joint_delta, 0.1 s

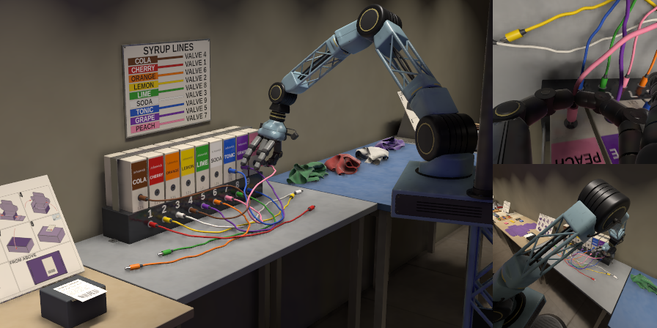R joints 53 49 29 88 -11 45 -99, 732 -371 144, 17 17 -97, 26 94 21, 0, tips 0 -13 159, 30 108 170, 0 9 161, -30 107 169. Torso joints 583. Base. Camera -78 2043 781, 34 -91 -24, -94 -35 0

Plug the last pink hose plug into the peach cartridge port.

R510495506515503471495500t500504498i500500500m500494497r500501500
